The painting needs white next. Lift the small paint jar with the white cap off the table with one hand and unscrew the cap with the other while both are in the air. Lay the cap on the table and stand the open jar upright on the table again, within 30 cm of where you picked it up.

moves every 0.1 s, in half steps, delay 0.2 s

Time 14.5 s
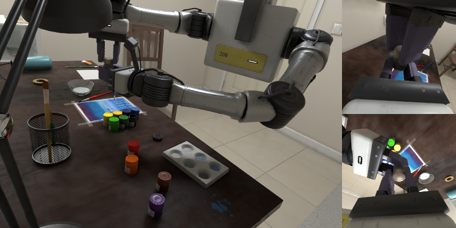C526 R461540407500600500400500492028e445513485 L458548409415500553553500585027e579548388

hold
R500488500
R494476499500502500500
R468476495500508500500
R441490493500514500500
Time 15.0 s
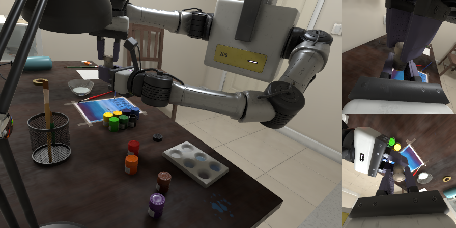C526 R461538407500600500400500491028e445512485 L458548409415500553553500585027e579548388

R419514491500526500500
R412536492500536500500
R419562491499540502500
R431580491499542502500
R441594493501544503500
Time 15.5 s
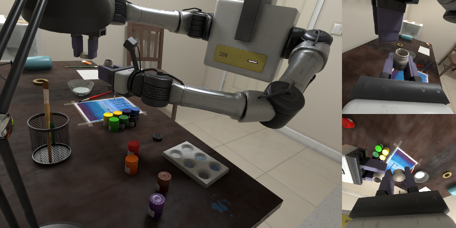C526 R444541405501600500401501512028e445511485 L458548409415500553553500585027e579548388

R448600494500546500500
R456602495500544500500
R465606496499544502500
R476604497499542502500
R485602498500540500500
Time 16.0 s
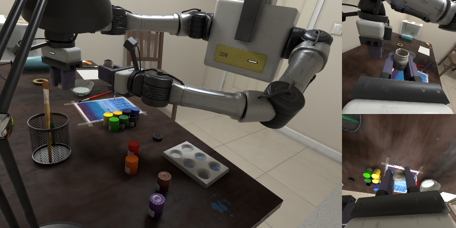C526 R430565403501600500413500548028e446521483 L458548409415500553553500585027e579548388

R494584499500532500500
R498566499499522502500
R500544500499510502500
R500530500500504500512
R500516500
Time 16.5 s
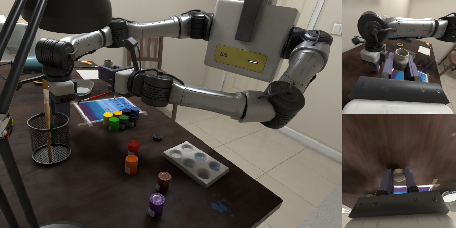C526 R427587403500600500430500571028e448532481 L458548409415500553553500585027e579548388

hold
hold
hold
hold
R500486500
R500468500
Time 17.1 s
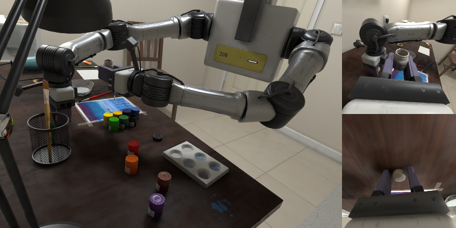C526 R427590403500600500430500572040e449534481 L458548409415500553553500585027e579548388

R500444500500500500497
R502426501
R509404501
R520394502
R531390502500502500500
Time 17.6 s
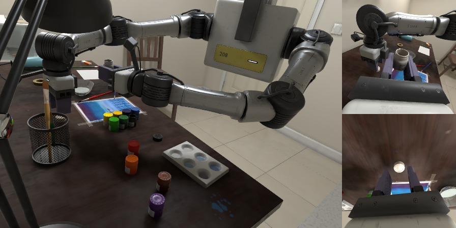C526 R427579403500600500430500572040e448529482 L458548409415500553553500585027e579548388

R539392505
R547394507500502500500
R554400507501502498500
R566410507501504498500e500456500
R579420508e501450498
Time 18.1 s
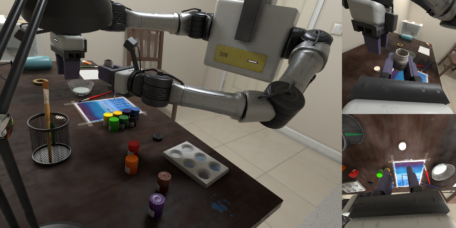C526 R436552404500600499431500572037e445517485 L458548409415500553553500585027e579548388

R590448509e501456503
R592478510e501476503
R570512507
R542534504501502498500
R515538502
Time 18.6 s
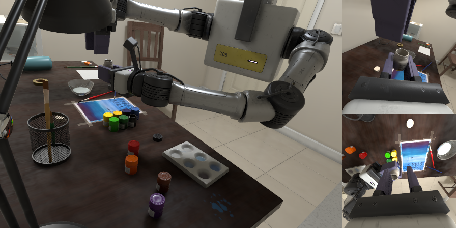C526 R456535406500600500432500574037e445507485 L458548409415500553553500585027e579548388

R504530500
R500516500
hold
hold
R498502499500500500463
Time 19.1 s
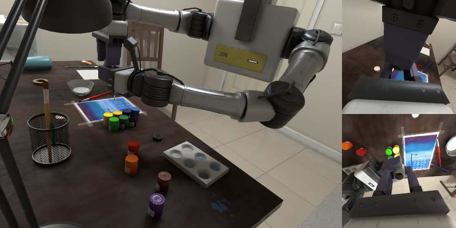C526 R461542407500600500433500574037e445510485 L458548409415500553553500585027e579548388

hold
R500502500
hold
hold
hold
hold
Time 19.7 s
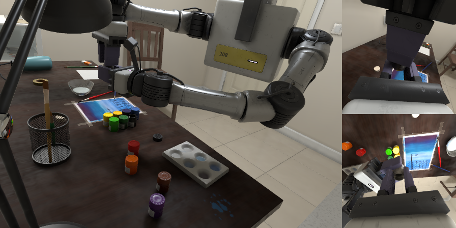C526 R461542407500600500433500574023e445510486 L458548409415500553553500585027e579548388

hold
L500500500500500500520
hold
hold
hold
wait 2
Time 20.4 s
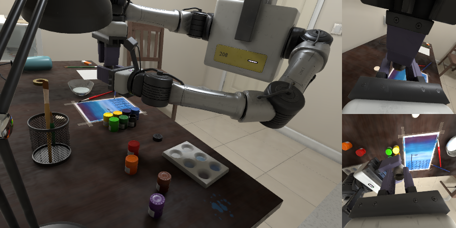C526 R461542407500600500433500574023e445510486 L458548409415500553553500585041e579548388

L503500499500500500540
L508500495500500500540
L515500490500500500539
L522500487
R498504496500498500500 L528500484499500497500
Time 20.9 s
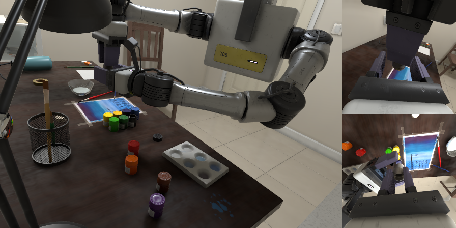C526 R461542407500600500433500574023e445510486 L459548409415500553553500585065e580548387

R489512491 L534500478495500492500
R479522485500498500500 L539500474489502484500
R468534476500496500500 L542500472485502475500
R461550467499494502500 L545502471482500468500
R456568464499494502500 L546502469478500466500
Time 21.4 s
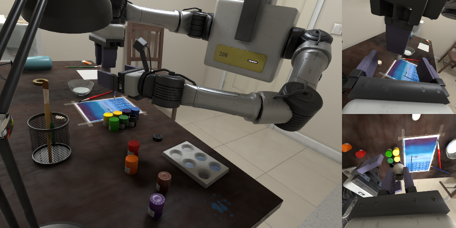C526 R459544405500600500432500573023e445512485 L466548404415507553553500585094e587544381

R457582467500496500500 L547502472477500465500
R461590472500496500500 L544502473478500463500
R470594480499496502500 L540502475478500463500
R482592487499496502500 L534502478479500464500
R491578492 L528502484482502471500
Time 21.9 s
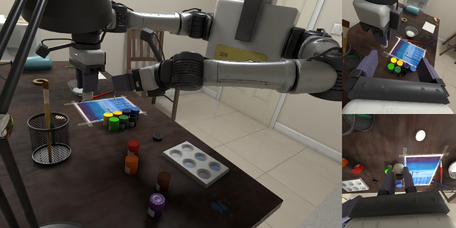C526 R448562397501600501429500570023e448519479 L478549397422541548553500585094e595517372

R497562498 L519502488486502477500
R498544499 L511502493490500485500
R500532500 L504500498
R500520500500500500517
hold
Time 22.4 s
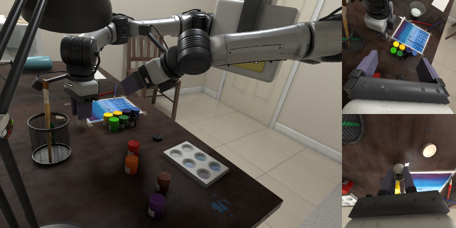C526 R446581395500600500428500569023e450528476 L484549392435564541553500585094e594500373

hold
hold
hold
hold
hold
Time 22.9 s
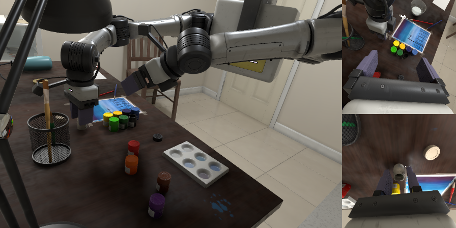C526 R446583395500600500428500569040e450529476 L484549392435564540553500585094e594499373

hold
R500490500
R500480500
R500466500
R501456503498500499540
R505440508493500503540
R510432515488500509540
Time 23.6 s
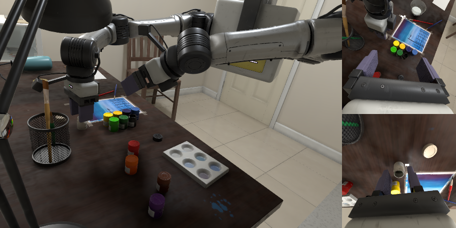C526 R446580395500600500428500569040e450527477 L484549392435564540553500585094e594499373

R519434527478500517540
R528440540469500521540
R533452550464500525536
R535460554462498524500
R536470549462498524500
